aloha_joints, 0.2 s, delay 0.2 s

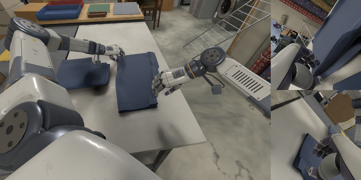R joints 81 0 -83 69 125 -71 -83, 444 191 107, -5 28 -96, -77 60 21, 32, tips 15 23 124, 21 70 126, 4 71 125, -12 71 122, -28 73 109. L joints -66 106 25 65 25 33 47, 579 611 22, 48 10 -87, -74 58 -34, 26, tips 15 -26 124, 21 -68 125, 4 -68 125, -13 -68 121, -28 -70 109. Torso joints 610. Base. Head 41 49. Camera 109 52 519, 50 44 -75, 66 -75 0
[-1.160, 1.845, 0.437, 1.141, 0.433, 0.580, 0.824, 0.27, 0.015, -0.026, 0.124, 0.021, -0.068, 0.125, 0.004, -0.068, 0.125, -0.013, -0.068, 0.121, -0.028, -0.070, 0.109, 1.411, -0.003, -1.442, 1.204, 2.176, -1.248, -1.444, 0.33, 0.015, 0.023, 0.124, 0.021, 0.070, 0.126, 0.004, 0.071, 0.125, -0.012, 0.071, 0.122, -0.028, 0.073, 0.109, 0.610, 0.000, 0.000, 0.000, 0.721, 0.849]

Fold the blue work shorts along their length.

[-1.049, 1.887, 0.292, 1.158, 0.373, 0.546, 0.896, 0.28, 0.015, -0.026, 0.124, 0.021, -0.068, 0.125, 0.004, -0.068, 0.126, -0.013, -0.068, 0.122, -0.028, -0.070, 0.109, 1.410, -0.003, -1.442, 1.203, 2.176, -1.248, -1.445, 0.34, 0.015, 0.023, 0.124, 0.021, 0.070, 0.126, 0.004, 0.071, 0.125, -0.013, 0.071, 0.122, -0.028, 0.073, 0.109, 0.610, 0.000, 0.000, 0.000, 0.720, 0.849]
